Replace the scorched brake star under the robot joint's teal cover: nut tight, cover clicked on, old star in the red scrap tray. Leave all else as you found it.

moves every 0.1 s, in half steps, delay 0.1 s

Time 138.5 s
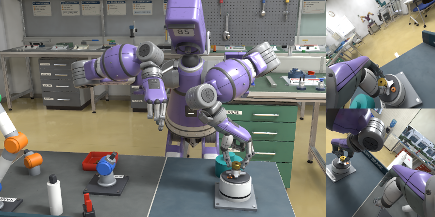C517 R495584505500600500512500401022t515521624i515572626m506543574r490540566e429557565 L551609486500600500401500514020t515472624i524436625m506437625r490459559e578542536

L501500498500614500500e605504519
L501500498499612502500
L500500500500614503500t501482495m500505498r500499499
L500500500500612500500e605534534
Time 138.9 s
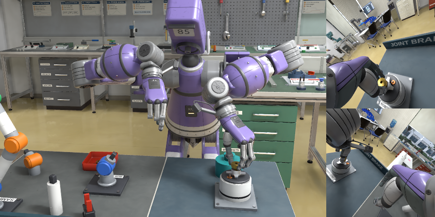C517 R496584505500600500512500401022t515521624i515572626m506543574r490540566e429557565 L551609486500600500444500583020t515472624i524436626m506437625r490458557e599541541

L498500499499612502500
L500500500499612502500
L500500500499604502500e561526534
L500500500499594502500
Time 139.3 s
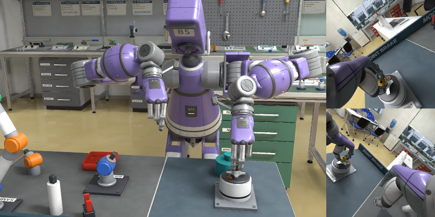C517 R496584505500600500512500401022t515521624i515572626m506543574r490540566e429557565 L551609486500600501522499598020t514471624i524435626m506436625r490458556e618548548

L500500500500586503500
L498500499500584503500
L498500499499582502500e501546490
Re500504497 L498500499498584499500t502488497i498507498m500505499r500499500e487562478
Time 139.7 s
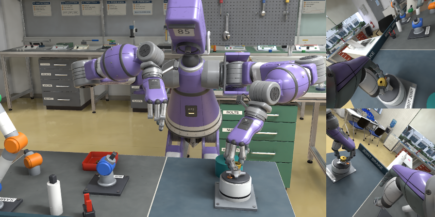C517 R496584505500600500512500401022t515521624i515572626m506543574r490540566e429557565 L551609486500600501571500571020t514471624i524435626m506435625r490458556e624554551

L498500499500596500500t500496499i499502499m500502499r500499500e463566463
L500500500500600500500t500501500i500499500m500499500r500501500
L499502502499568502500i501499500m500498500r500501500
L499500502500518500500t499501500i500498500m500498500
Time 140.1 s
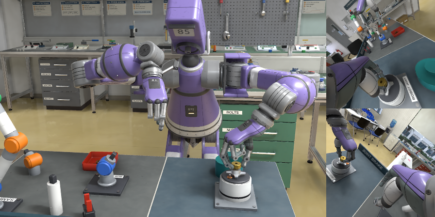C517 R496584505500600500512500401022t515521624i515572626m506543574r490540566e429557565 L551609486499600500600501504023t514473625i524434626m506435625r490458556e618566545

L502500501501460498500t500501500i500497500m500497500
L500500500500418497500t500505500i500494500m500494500r500500502
L500500500500404500500t501506500i500495500r500501505
L499498502499408502500r500502506e532468527
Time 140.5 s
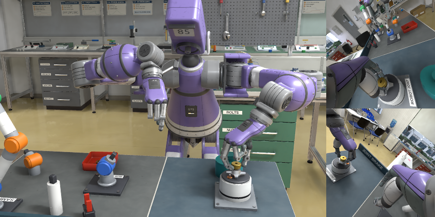C517 R496584505500600500512500401022t515521624i515572626m506543574r490540566e429557564 L551609486501600500592499539030t514476625i524430626m506430625r490458557e621565547

L499500502500408500500t501502500r500502506
L499498502500410500500r500501505e499466504
L500500500500408500500
L498500499500400500500e464472477
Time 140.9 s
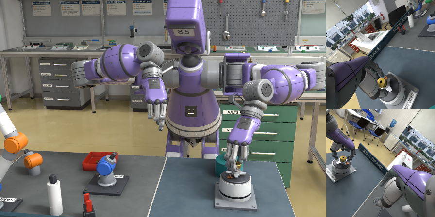C517 R496584505500600500512500401022t515521624i515572626m506543574r490540566e429557564 L551609486501600501548499588036t515479625i524428626m506428625r490460564e625558551

L498500499500392500500r500500501
L500498497500390500500e432476460
L500500497500388500500
L500500500501388498500e406490456
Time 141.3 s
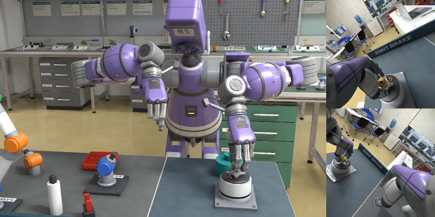C517 R496584505500600500512500401022t515521624i515572626m506543574r490540566e429557565 L551609486499600500471499596036t515479625i524428626m506428625r490460566e614553544

L499502502501388498500
L499500502501388498500e397484470
L499502502503386497500e391464483
L499500502501388498500e393468490
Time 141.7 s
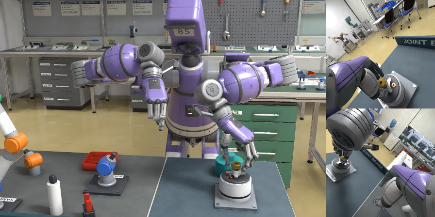C517 R496584505500600500512500401022t515521624i515572626m506543574r490540566e429557565 L551609486499600500410499543036t515479625i524428626m506428625r490460566e595551536

L499498502501390498500t500497500i499504500m500502500e402492492
L500498500500388500500t500494500i499506500m500505500
L500502500500396500500i500506500e427532493
L500502500500430500500t500495500i500506500m500505500
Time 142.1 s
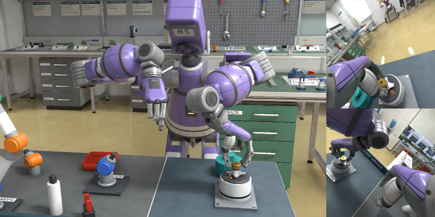C517 R496584505500600500512500401022t515521624i515572626m506543574r490540566e429557565 L551609486499600500408500462029t515475625i523432626m506431625r490460566e574549534

Lt500500499i500505500m500505500
L500500500500496500500t500499500i500502500m500502500
Lt501494499i500503499
Lt501488497i499504498m500502498r500500497
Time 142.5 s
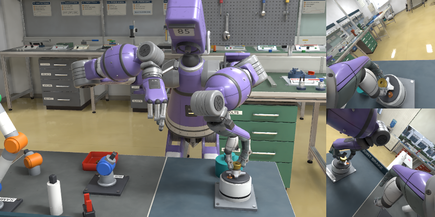C517 R496584505500600500512500401022t515521624i515572626m506543574r490540566e429557565 L551609486500600500418500443024t515474624i524435626m506435625r490460566e568552534

L500500500500506500500t501490498i499505498
L501500498500542500500t501488497i499507498m500504498r500500497e520470507
L503500500500584500500t501485496i499509497m500505498r500500497
L502498501500606500500t502483495i499511497m500507498r500500497
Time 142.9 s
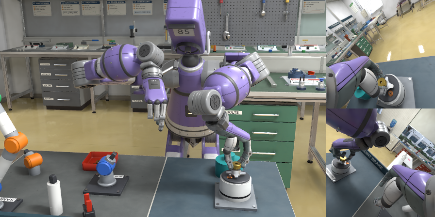C517 R496584505500600500512500401022t515521624i515572626m506543574r490540566e429557565 L551609486500600500407500463021t515471624i524436625m506435624r490460563e569550534

L501498498500610500500t502480493m500508497e572450520
L503500500500612500500t502477492i498512496m500508497r500499497
L502500501500612500500t503475491i497513496m499509496e601494518
L500500500499612502500r500499497
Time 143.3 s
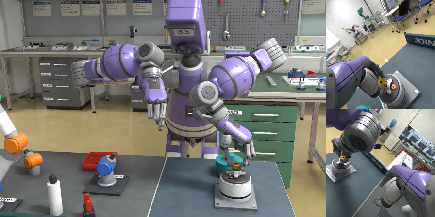C517 R495584505500600500512500401022t515521624i515572626m506543574r490540566e429557565 L551609486500600500410500543020t515471624i524437625m506436624r490460559e584539538

L501500498500612503500r500499498
L501500498502612501500
L500500500500608500500e600540533
L501500498499610502500t502476491i498514495r500499499
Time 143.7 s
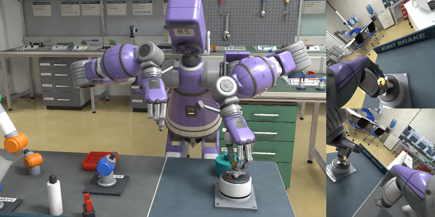C517 R496584505500600500512500401022t515521624i515572626m506543574r490540566e429557565 L551609486500600501471499596019t515471624i523436626m505436624r490458557e606542543

L503500500500606503500
L501500498499598502500
L501500498499586502500e530518518
L501500498502582501500
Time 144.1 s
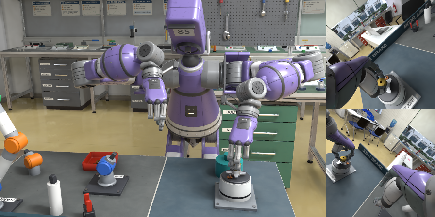C517 R496584505500600500512500401022t515521624i515572626m506543574r490540566e429557565 L551609486500600500545500589019t515471624i523436625m505436624r490458556e622550550

L501500498500582500500
Re498500499 L498498499499582502500e497558485
L498498499500590500500t500486496i499508497m500505498e478576471
L500500500500600500500t500499500i500501500m500501500
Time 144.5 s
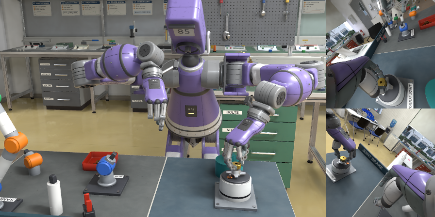C517 R496584505500600500512500401022t515521624i515572626m506543574r490540566e429557565 L551609486500600500588500547019t515471624i523436625m505436624r490458556e624558550

L500500500500588500500t500501500i500499500m500499500
L499500502500550500500t500501500i500499500m500498500
L499500502500496500500t500501500i500498500m500498500
L500500500500440497500t499502500i500497500m500497500
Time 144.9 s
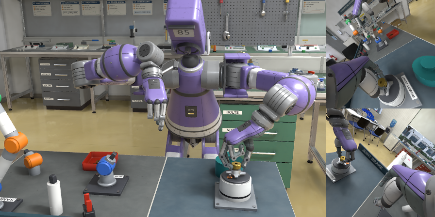C517 R495584505500600500512500401022t515521624i515572626m506543574r490540566e429557564 L551609486499600500600501501024t516473624i524434625m505435624r490458556e616566543

L502500501500408497500t499505500i500494500m500494501r500501503
L502500501500406500500m501495501r500502506
L500500500500410503500r500503507e526466522
L497500500499410502500r500501506
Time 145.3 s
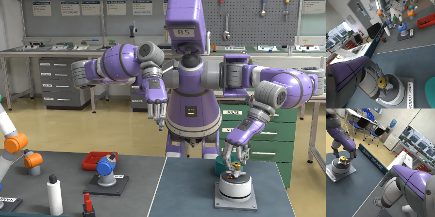C517 R496584505500600500512500401022t515521624i515572626m506543574r490540566e429557564 L551609486500600500580499560034t515478624i524429625m506429625r490459560e624563549

L499498502500410500500m500499500r500500504
L500500500500406500500m500499500r500499503e478474486
L500500497500398500500r500500502
L498498499500390500500e437470462
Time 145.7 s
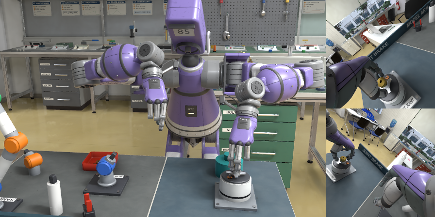C517 R496584505500600500512500401022t515521624i515572626m506543574r490540566e429557564 L551609486500600500525500597035t515479624i524428625m506428625r490460565e623557550

L498502499500386500500
L500500497500390500500
L500500500501388498500e404494458
L500500500503388497500e399494464
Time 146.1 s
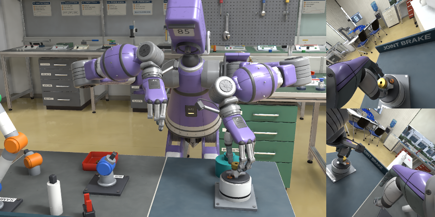C517 R496584505500600500512500401022t515521624i515572626m506543574r490540566e429557565 L551609486499600500445499584036t515479624i524428625m506428625r490460566e608553541

L499502502503388497500e397480475
L497504503503388500500e391462486
L499498502501388498500e393470493
L500496500498390499500t500496500i500505500m500504500e409500493
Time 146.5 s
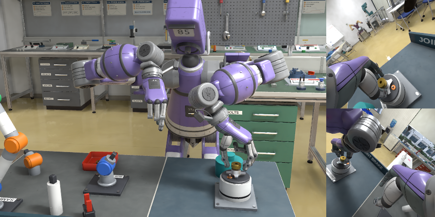C517 R496584505500600500512500401022t515521624i515572626m506543574r490540566e429557564 L551609486499600500401499516036t515479624i524428625m506428625r490460566e586548535

L500500500500388500500t500490500i500510500m500510500
L500500500500406500500t501495499i500502499m500502499e433532493
L500500500500448500500t501500500i500501500m500501500
Lt501502500i500501500m500503500
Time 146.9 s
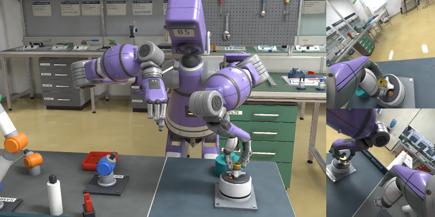C517 R496584505500600500512500401022t515521624i515572626m506543574r490540566e429557564 L551609486500600500416500445025t514474624i524434625m506434625r490460566e569551534

Lt501493499i500505500m500505500r500500499
Lt501482495i499509497m500509497r500500497
Lt503472491i498513496m500511495
Lr500500497
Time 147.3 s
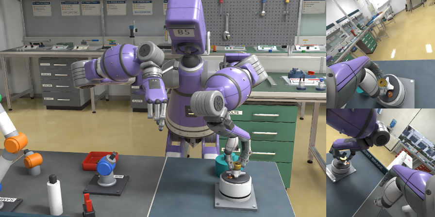C517 R496584505500600500512500401022t515521624i515572626m506543574r490540566e429557564 L551609486500600500417500444021t515472624i524436625m506437625r490460564e568552534

Lm500511495r500500497
L500500500500504500500i498512496
L500500500500538500500r500500497
L501500498500580500500r500500497e543452511
L501500498500604500500
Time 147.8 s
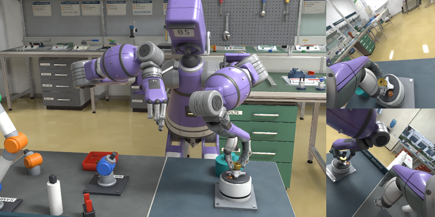C517 R496584505500600500512500401022t515521624i515572626m506543574r490540566e429557564 L551609486500600500411500454020t515471624i524436625m507437624r490460560e570550534

L501500498500608500500r500499498
L500500500500610500500
L500500500500612500500e595482521
L500500500502612501500r500499499e607508520
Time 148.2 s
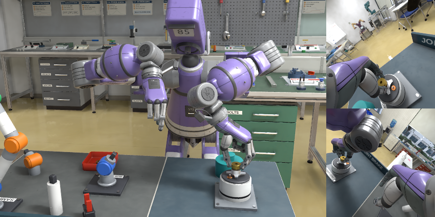C517 R496584505500600500512500401022t515521624i515572626m506543574r490540566e429557564 L551609486500600500405500531020t515471624i524437625m506437624r490459558e584540538

L500500500500610500500
L500500500499610502500
L500500500500610500500t502475491r499499499
L500500500500610500500e592542537
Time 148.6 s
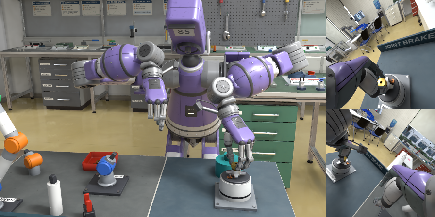C517 R496584505500600500512500401022t515521624i515572626m506543574r490540566e429557564 L551609486500600500459500591020t515471624i524436625m507437624r490458557e606542543

L500500500502608501500
L500500500500602503500
L500500500499590502500e536524520
L500500500500582500500
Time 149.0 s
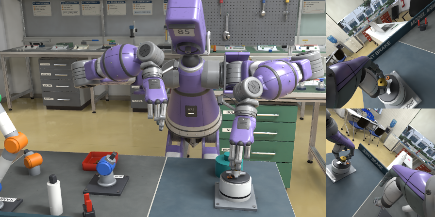C517 R496584505500600500512500401022t515521624i515572626m506543574r490540566e429557565 L551609486500600501536499593020t515471624i524436625m507437624r489457556e622550550

L500500500500582500500
L500500500500584500500e497552485
L500500500500588500500t501485496i499508498m499507498e483570477
L500500500500598500500t500497500i500501500m500501500
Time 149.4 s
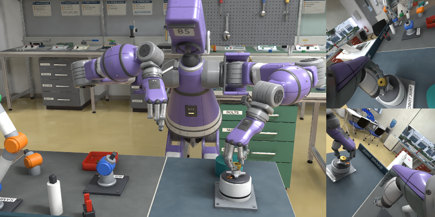C517 R496584505500600500512500401022t515521624i515572626m506543574r490540566e429557565 L551609486500600501583500555020t515471624i524436625m507437624r489457556e624558550

L500502500499590502500t500501500i500499500m500499500
L499502502499554502500t500502500i500499500m501499500
L500500500500500500500t500502499i500498499m500498499
L502500501500446497500t500502500i500497500m500497500
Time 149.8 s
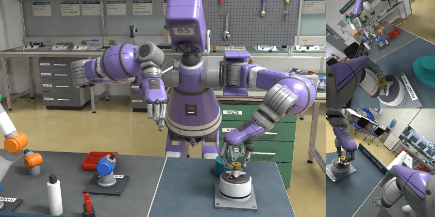C517 R495584505500600500512500401022t515521624i515572626m506543574r490540566e429556565 L551609486499600500600501501023t515473624i524435625m506435625r489457556e616566543

L502500501500412497500t500505500i500494500m500493500r500501503
L500498500499404502500i500494500r501502506
L499500502499406502500i500496500r501503507
L499500502500410500500i500499500r500501506
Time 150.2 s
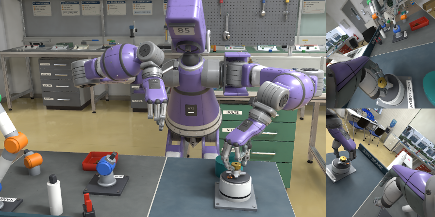C517 R496584505500600500512500401022t515521624i515572626m506543574r490540566e429556565 L551609486500600500586499551033t515477624i524429625m507429625r489458559e624563549

L498498499500412500500r500500504
L498498499500408500500r500500503e478466489
L498500499500398500500e460458476
L500500500500392500500r500500501
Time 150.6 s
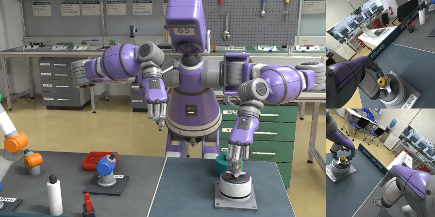C517 R496584505500600500512500401022t515521624i515572626m506543574r490540566e429557565 L551610486500600501535499594036t515479624i524428625m507428625r490460565e623558549

L498498499500388500500e426478458
L500500497500386500500
L498500499501386498500e403492457
L500500500501386498500e401496462
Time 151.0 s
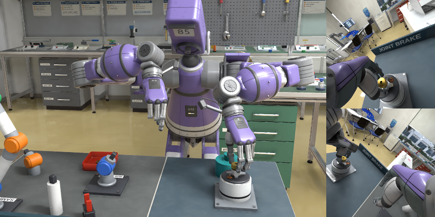C517 R496584505500600500512500401022t515521624i515572626m506543574r490540566e429557564 L551609486499600500457499590036t515479624i524428625m507428625r490460566e609553541

L499502502503386497500e394480473
L500502503503386497500e390462485
L499498502501386498500e392468492
L497498500500388500500t500497500i500503500m500503500e406498493
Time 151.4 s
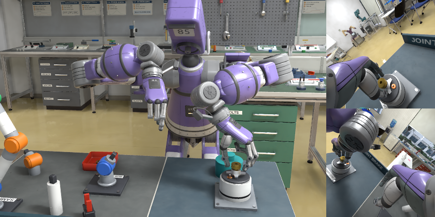C517 R496584505500600500512500401022t515521624i515572626m506543574r490540566e429557564 L551610486500600501404499527036t515479624i524428625m507428625r490460566e587548535

L498500499500388500500t500491500i500509500m500509500
L500502500501402498500t500498500i499500500m500501500e432534497
L500502500501446498500t500491498i499504499m500504499r500500499
L500498500498482499500t502482495i499507498m499506497r500500497
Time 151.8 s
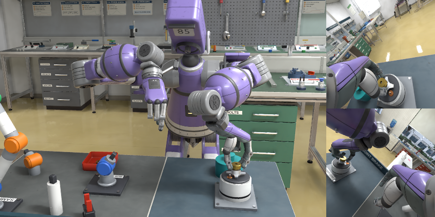C517 R496584505500600500512500401022t515521624i515572626m506543574r490540566e429557565 L551610486500600501413500451025t515474624i524434625m507433625r490460566e569552534

Lt503474491i499514496m499513495
Lt502476492i499512497m499510497r500500497
Lt502476492r500500497
hold
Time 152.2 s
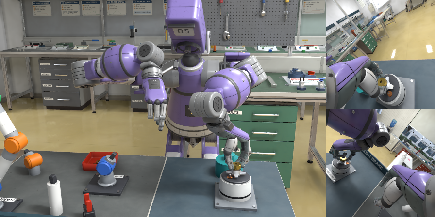C517 R496584505500600500512500401022t515521624i515572626m506543574r490540566e429557565 L551610486500600500417500444020t515471623i524435624m506436623r490460563e567552534

L503498500500516500500r500500497
L503500500500556500500r500499497e530462508
L503500500500594500500
L503500500500608500500r500499497
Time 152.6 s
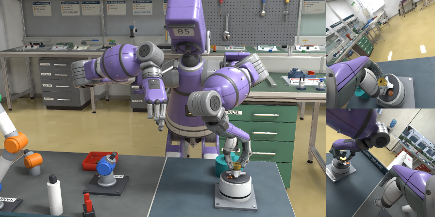C517 R495584505500600500512500401022t515521624i515572626m506543574r490540566e429557565 L551610486500600500409500460020t515470624i524435625m505436624r490459559e570549534

L504500498502614501500
L503500500502614501500
L501500498499612502500r500499499e602496519
L501500498499614502500
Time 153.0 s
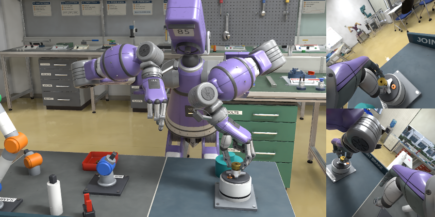C517 R495584505500600500512500401022t515521624i515572626m506543574r490540566e429557565 L551610486500600501408500538019t517471624i524435625m505437624r490458557e585540538

L501500496499604502500t497476491i498512496r500498499
L498500496499578502500
L498500499500472500500t493476491m501504498e475498492
L500500500
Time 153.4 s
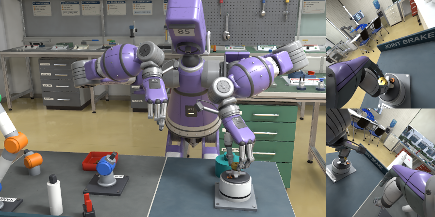C517 R496584505500600500512500401022t515521624i515572626m506543574r490540566e429557565 L551610486500600500455500589019t520470624i523434625m505438624r490457556e605542543

hold
Lt500478492m500509497
hold
L501500498t500486496i499507498m500506498
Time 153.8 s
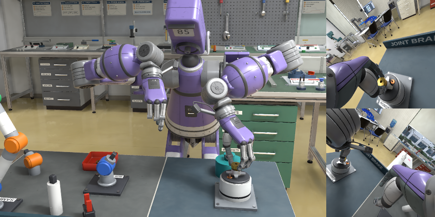C517 R496584505500600500512500401022t515521624i515572626m506543574r490540566e429557564 L551610486500600501435500576020t515470624i523434625m506436624r490456555e598541541

L501498498t500497500i500501500m500501500
L500496497t500501500i500499500m500499500
L500498497t500501500i500498500m500498500
L500498497499484502500t499501499i500497500m500497500
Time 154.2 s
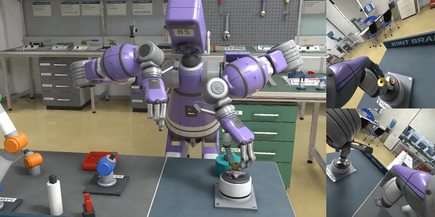C517 R496584505500600500512500401022t515521624i515572626m506543574r490540566e429557564 L551609486500600501435500576022t515472624i524434625m506435624r490456555e598541541

L500498497499442502500t500501499i500497500m500497500
L500500500498424499500t500499500i500503500m500503501r500503511e436510480
L497500500500454497500t501500501m500503501
L500500500500486500500t501501501m500504501
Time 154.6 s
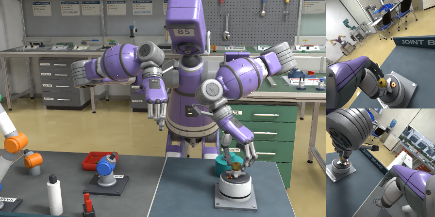C517 R496584505500600500512500401022t515521624i515572626m506543574r490540566e429557564 L551609486500600500414500550027t514475624i523431625m506433625r490457557e591542538

Li500504500m500499500
L500500500500500500500t501498500i500501501m500501500
Lt501489498i500502499m500505498r500500499
Lt502480495i499506498m500509497r500500497
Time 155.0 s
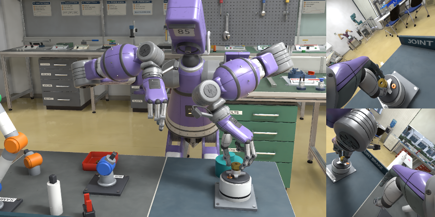C517 R496584505500600500512500401022t515521624i515572626m506543574r490540566e429557564 L551609486500600500411500545025t515475625i524436625m506434626r490459566e589542538

Lt501483495
L500500500t501482494i499508497m500509496r500500497
Lt501482494r500500497
Lm500510496
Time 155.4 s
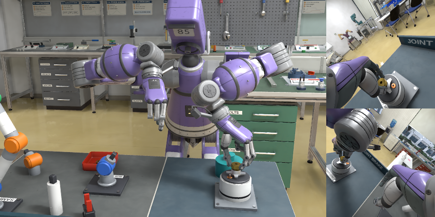C517 R496584505500600500512500401022t515521624i515572626m506543574r490540566e429557565 L551609486500600500411500545020t515472624i524436625m506436625r490459562e589542538

L503500500t501481494r500500497
L503498500r500500497
Lt501479493i498509498m499510496
Lt502476492i498510497m499511495r500499497
Lt502474491i498511497m499512495
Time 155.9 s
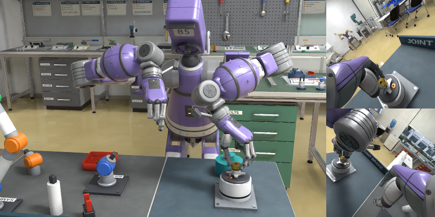C517 R495584505500600500512500401022t515521624i515572626m506543574r490540566e429557565 L551609486500600500411500545020t515472624i524436624m506436625r490459559e589542538

L503500500500502500500m500512495
L503500500500530500500r500499499
L503498500500566500500e551486517
L503500500500586500500e577498524
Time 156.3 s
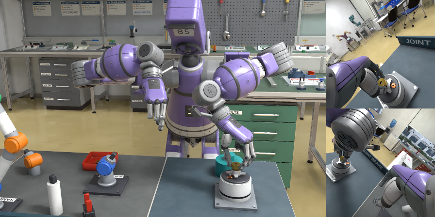C517 R495584505500600500512500401022t515521624i515572626m506543574r490540566e429557565 L551609486500600500415500552020t516472624i523437625m506437625r490458557e591542538

L501500498500590500500t498474490m500510495r500499499
L501500498500594500500
L500500500500590500500t492474490m500508496
L498498499499564502500
